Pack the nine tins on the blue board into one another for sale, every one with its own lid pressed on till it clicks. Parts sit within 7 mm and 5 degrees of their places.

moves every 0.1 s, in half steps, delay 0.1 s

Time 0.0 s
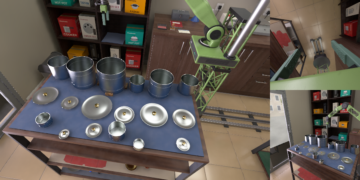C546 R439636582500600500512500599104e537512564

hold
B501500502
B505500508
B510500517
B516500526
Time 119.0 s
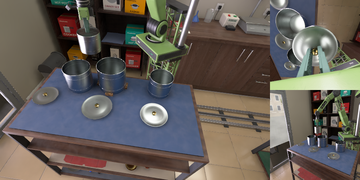C546 R434604456500600500482500598018e501461507

B481513531
B473519546
B467525558
B464530565
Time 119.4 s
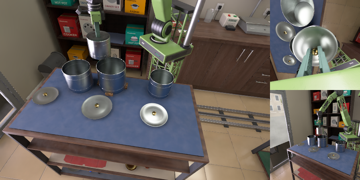C546 R456604441500600500471500596018e513461501

B463534568
B465535568
B470533563
B476530554
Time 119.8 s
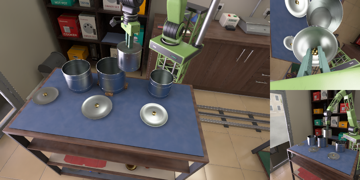C546 R502604416500600500452500588018e546461487

B483524542
B489515527
B496506511
hold
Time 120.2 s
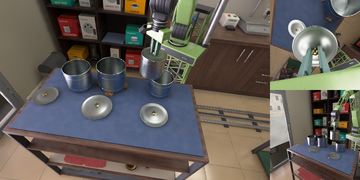C546 R529604406500600500443500582018e568461480

hold
hold
hold
hold
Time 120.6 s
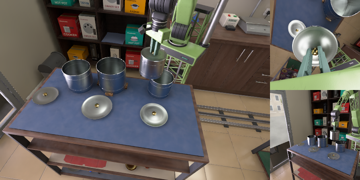C546 R528604406500600500443500582018e568461480

hold
hold
hold
R504488501
R512484505
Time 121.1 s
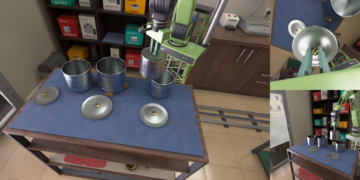C546 R528604406500600500443500582018e568461480

R530498511
R549518517
R562532521
R562534524
